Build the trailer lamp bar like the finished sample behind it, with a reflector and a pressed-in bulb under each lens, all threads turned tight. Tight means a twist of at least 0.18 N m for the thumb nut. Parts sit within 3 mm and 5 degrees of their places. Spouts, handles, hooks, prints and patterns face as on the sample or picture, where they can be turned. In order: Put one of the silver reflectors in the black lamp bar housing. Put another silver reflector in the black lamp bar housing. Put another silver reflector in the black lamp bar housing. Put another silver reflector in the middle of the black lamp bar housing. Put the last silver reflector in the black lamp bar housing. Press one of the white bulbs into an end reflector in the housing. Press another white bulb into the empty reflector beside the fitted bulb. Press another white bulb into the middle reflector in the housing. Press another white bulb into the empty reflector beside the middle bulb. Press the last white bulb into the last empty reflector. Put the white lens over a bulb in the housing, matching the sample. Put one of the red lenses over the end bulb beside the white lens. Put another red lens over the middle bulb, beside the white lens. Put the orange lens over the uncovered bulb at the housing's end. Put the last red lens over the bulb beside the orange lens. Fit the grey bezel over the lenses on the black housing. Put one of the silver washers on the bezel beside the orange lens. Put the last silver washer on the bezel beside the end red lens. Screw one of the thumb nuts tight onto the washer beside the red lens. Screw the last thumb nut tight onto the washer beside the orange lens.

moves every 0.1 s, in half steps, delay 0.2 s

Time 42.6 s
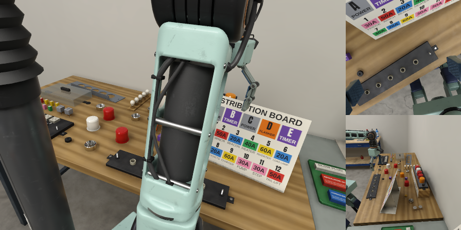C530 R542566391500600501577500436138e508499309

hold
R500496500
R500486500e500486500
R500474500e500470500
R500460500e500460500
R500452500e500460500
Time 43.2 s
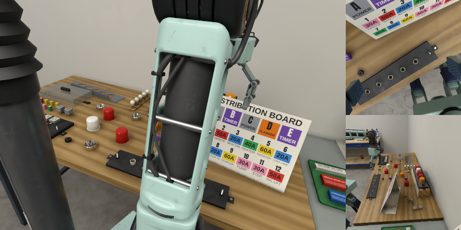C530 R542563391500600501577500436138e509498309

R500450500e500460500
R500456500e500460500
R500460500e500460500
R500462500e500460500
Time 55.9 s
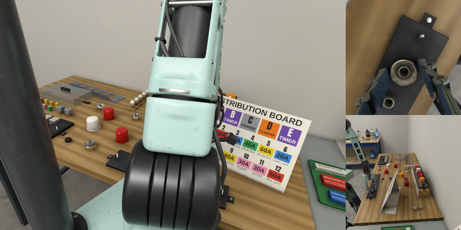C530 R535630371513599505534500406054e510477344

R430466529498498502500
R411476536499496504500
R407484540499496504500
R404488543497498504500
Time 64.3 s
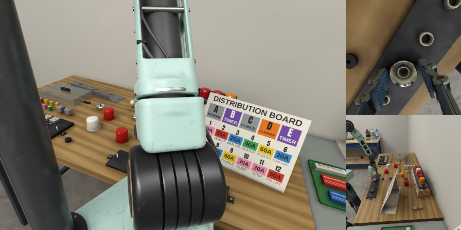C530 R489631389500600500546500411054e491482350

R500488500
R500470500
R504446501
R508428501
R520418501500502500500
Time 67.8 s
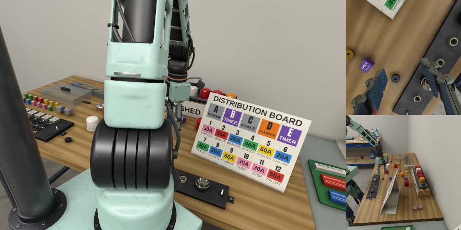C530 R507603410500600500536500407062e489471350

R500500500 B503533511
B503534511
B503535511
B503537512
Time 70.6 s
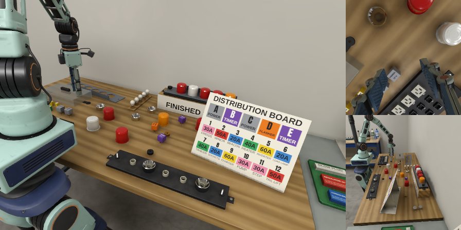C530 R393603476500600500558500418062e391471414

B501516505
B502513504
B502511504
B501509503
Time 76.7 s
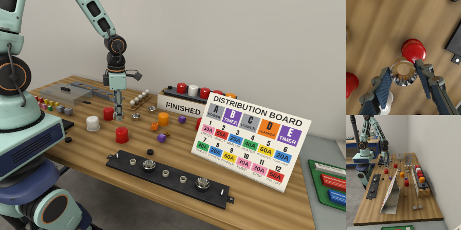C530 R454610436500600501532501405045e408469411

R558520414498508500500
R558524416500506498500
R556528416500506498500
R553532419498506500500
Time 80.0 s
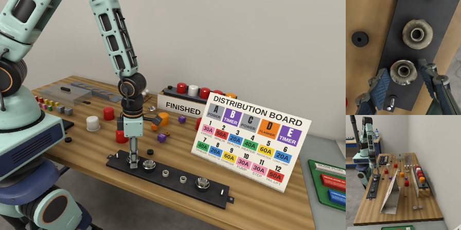C530 R475629394500600500522500402054e439480400

R492472564
R489480583
R487488595
R486492599
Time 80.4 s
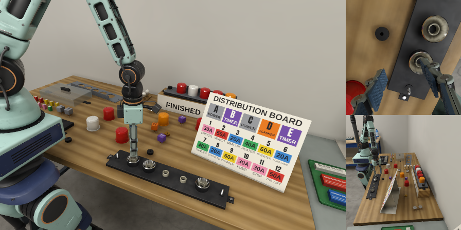C530 R473622404500600500522500402062e431476404

R486494599500500500500
R486496601
R486500601
R486502599
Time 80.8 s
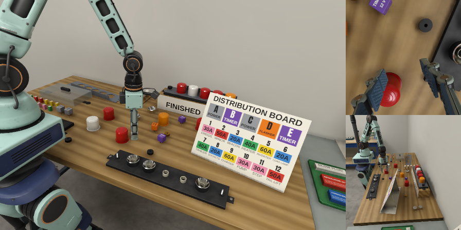C530 R470621426500600500522500402062e424477415

R488502601
R488504601500500500500
R486508601e479528553
R486510597e482530552
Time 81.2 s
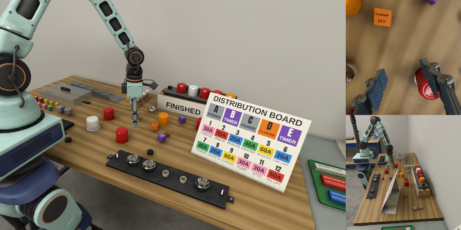C530 R467621449500600500522500402062e420480425

R487510593
R488512585
R492512564
R496508540
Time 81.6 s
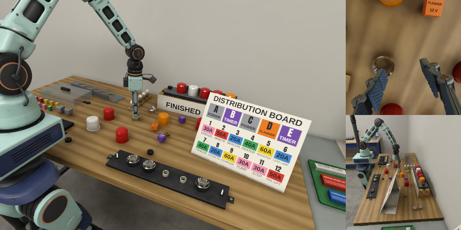C530 R465623468500600499522499402062e415487437

R499502520
R499500506
hold
R500500498
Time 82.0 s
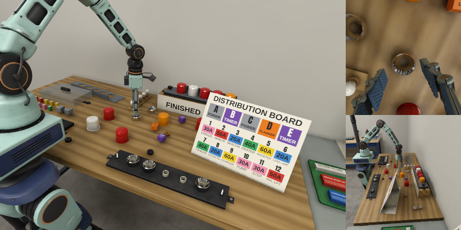C530 R463625478500600500522500402062e414491442

R500502498
R502510498
R504520499
R502530498
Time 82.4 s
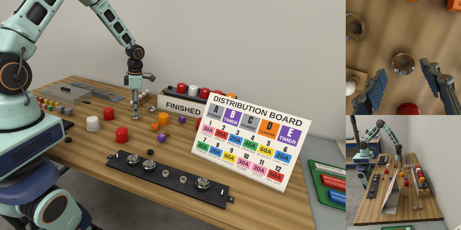C530 R463625478500600500522500402062e415491442

R500536498
R500532500
R500524500
R500512500
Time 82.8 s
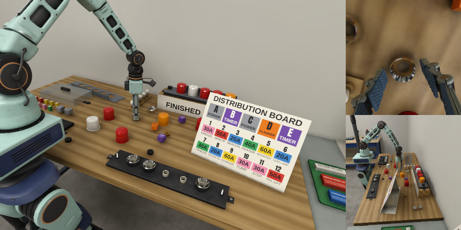C530 R464632478500600500522500402062e417494444

hold
hold
R500500498500500500480
hold
R500500500
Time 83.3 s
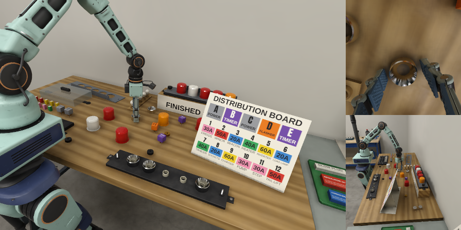C530 R464634478500600500522500402062e418496446

hold
hold
hold
R500500500500500500495
hold
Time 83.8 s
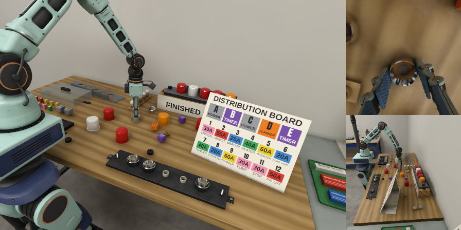C530 R464634478500600500522500402045e418496446

hold
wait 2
R500488500
R499476494
R498464475
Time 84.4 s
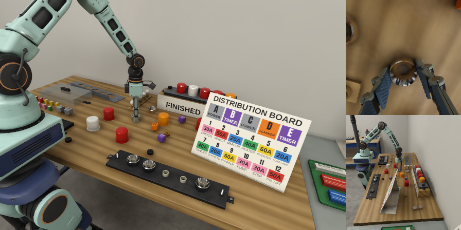C530 R464634478500600500522500402045e418496446

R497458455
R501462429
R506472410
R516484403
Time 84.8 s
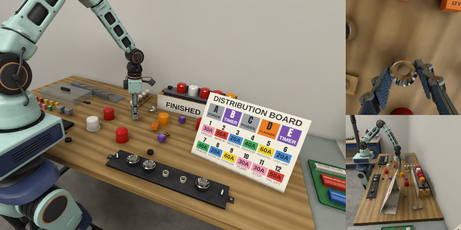C530 R463627473500600500522500402045e416490440

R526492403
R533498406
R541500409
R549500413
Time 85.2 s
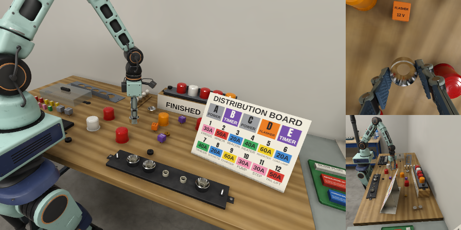C530 R467623452500600501522500402046e419482429

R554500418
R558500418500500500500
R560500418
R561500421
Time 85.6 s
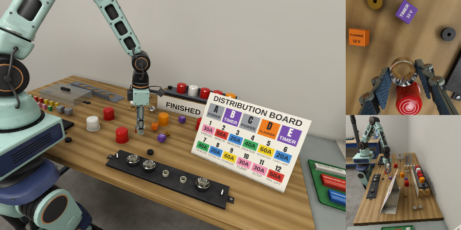C530 R477622432500600500522500402045e427481420

R563500421
R563502421
R563502421
R561500421
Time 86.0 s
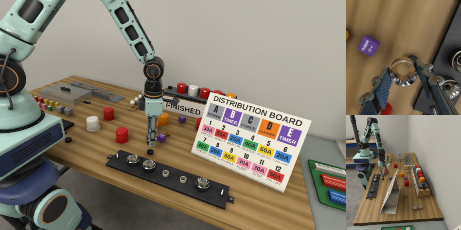C530 R491622414500600500522500402045e437483412

R561498421
R553500425
R543500432
R530500450
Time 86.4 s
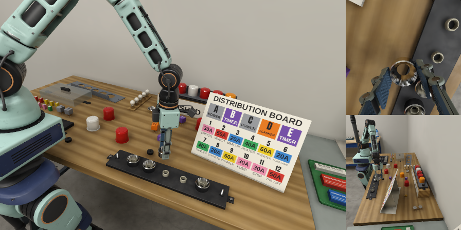C530 R504623396500600500522500402045e446487404

R517500470
R506500487
hold
hold
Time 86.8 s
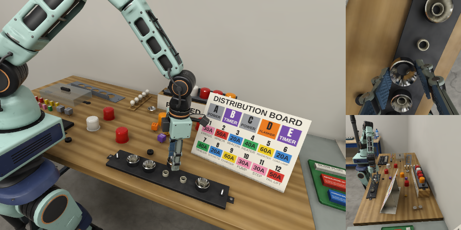C530 R511623385500600500522500402045e451490398

hold
R488502496
R475506490
R470514487
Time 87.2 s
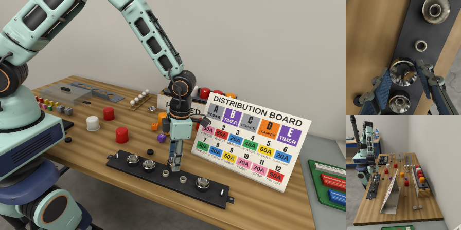C530 R512623384500600500522500402045e451490398

R474522486
R485526492
R494526497
R500524500
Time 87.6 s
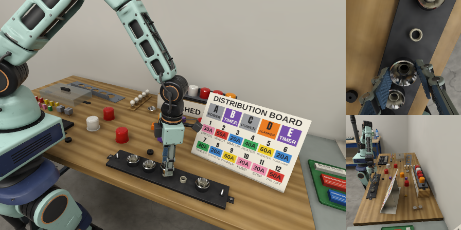C530 R506626381500600500522500402045e451489396

R500518500
R500510500
hold
hold
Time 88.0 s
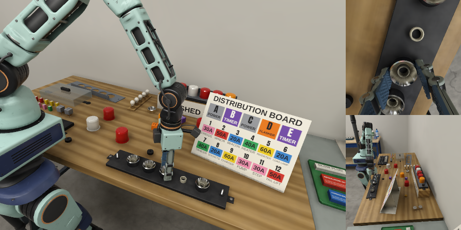C530 R505631381500600500522500402045e453491396

R500502500500500500510
R500502500500500500509
hold
hold
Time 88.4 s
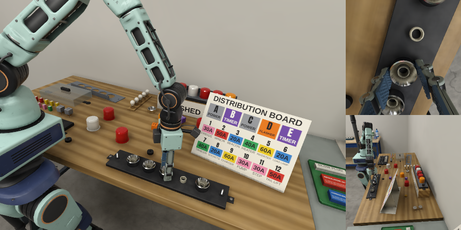C530 R505631381500600499522499402047e453492396

hold
hold
R500484500
R499466504
R497446518
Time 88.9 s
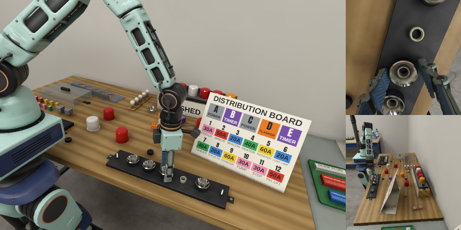C530 R505631381500600500522500402054e454492396

R493432533500500500508
R488434559
R485444581e451472541
R482458596e456480546
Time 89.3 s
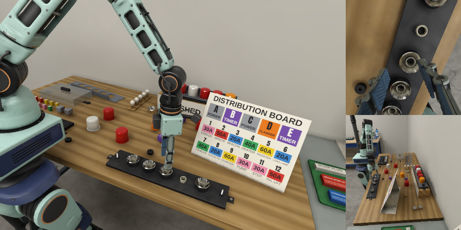C530 R504618386501600500521500402056e446485398

R480470602e461486542
R480480602
R479484606
R480490602
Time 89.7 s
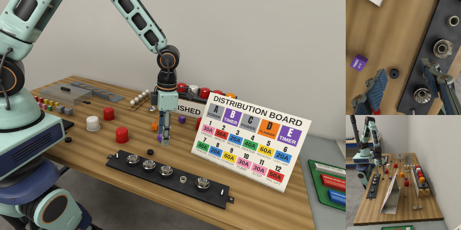C530 R501610405501600500521499402062e436480407

R479494604
R479496604
R481498604
R479502604
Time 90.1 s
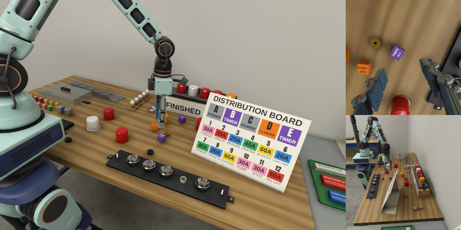C530 R496607431500600500522499402062e430480416

R479506606
R479512604
R481516604
R481522602
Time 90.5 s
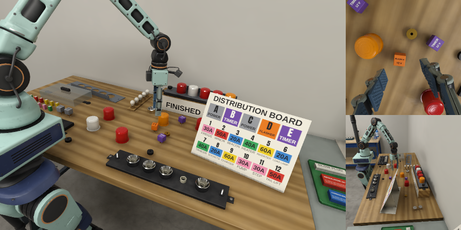C530 R491608455500600500521500402062e427484426

R480528602
R480534600
R482538598
R483542592
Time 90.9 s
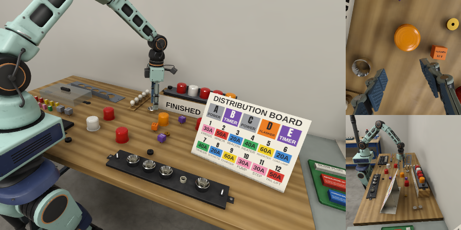C530 R487613477500600500521500402062e426492437

R485542581
R488534561
R493524541
R497512520
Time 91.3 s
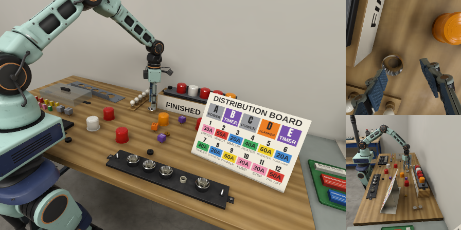C530 R483622497500600500522500402062e426504448

R499502506
R500500500
R500500500500500500500
hold
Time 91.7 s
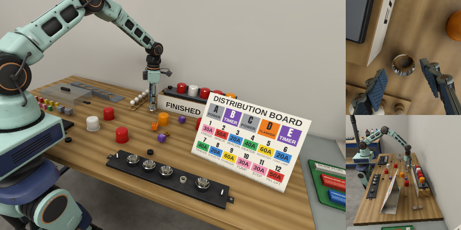C530 R482625501500600500522500402062e426508451

hold
R500508498
R500520498
R500532498
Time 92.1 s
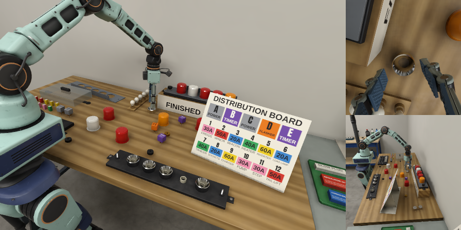C530 R482625501500600500522500402062e426508451

R500536500
R500530500
R500522500
R500510500
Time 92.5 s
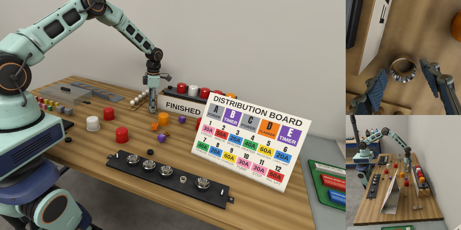C530 R482632500500600500522500402062e428511452

hold
hold
R500500500500500500480
hold
hold
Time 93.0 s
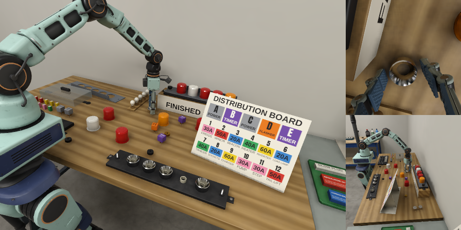C530 R482634500500600500522500402062e428513453

hold
hold
hold
R500500500500500500496
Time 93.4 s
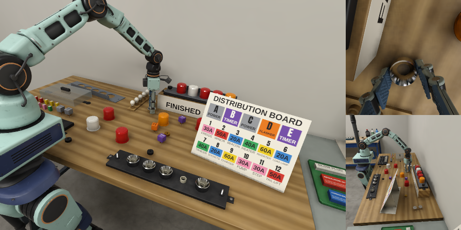C530 R482634500500600500522500402045e428513453

hold
hold
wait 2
R500486498
R503470496
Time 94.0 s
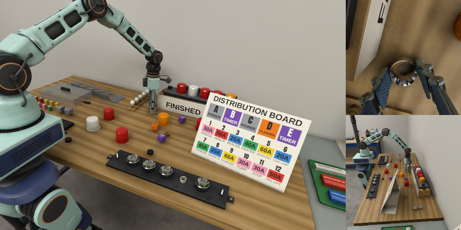C530 R482634500500600500522500402045e428513453

R507450483
R511436467
R519434444
R529442424
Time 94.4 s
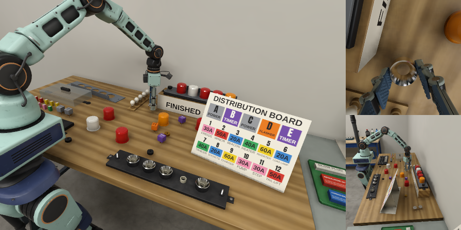C530 R483626498500600500522500402045e427509451

R532456412
R535466406
R536476404
R535484406
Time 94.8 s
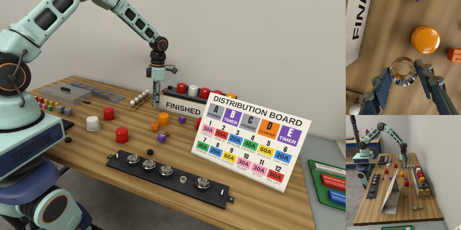C530 R489614481500600501522501402045e428497441

R536488402e514478464
R536490402e514482464
R536492404
R536496404
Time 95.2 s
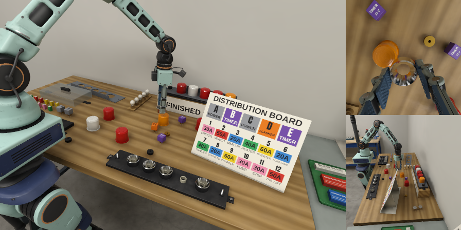C530 R496611462500600500522500402045e431490431

R538498403
R536502402
R536504404
R536506402
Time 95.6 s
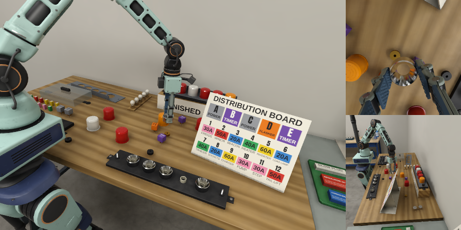C530 R505610437500600500522500402045e436487422

R535508406
R536512404
R538516405
R536520404
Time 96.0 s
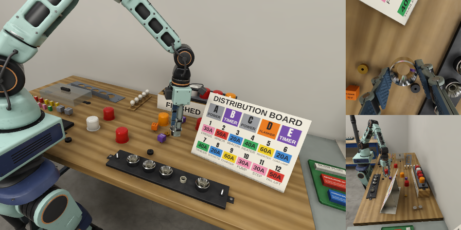C530 R513611416500600500522500402045e442488413

R535524406
R535528408
R534530414
R531530422
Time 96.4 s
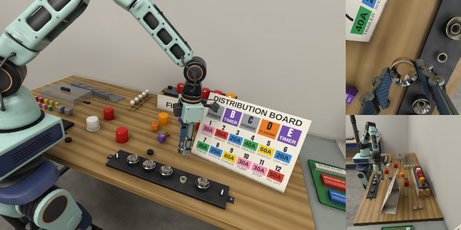C530 R521616395500600500522500402045e451492404

R522524439
R515516460500500498500
R507508481
hold
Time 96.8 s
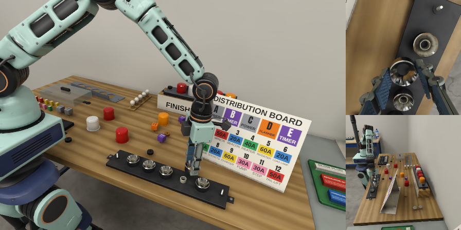C530 R527622379500600500522500402045e459498396

hold
hold
R486500496
R473504492
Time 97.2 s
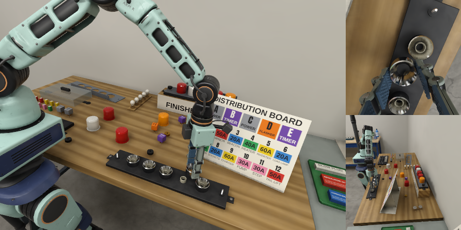C530 R528623377500600500522500402045e460499395

R467514491
R469522491
R481524493
R494524497
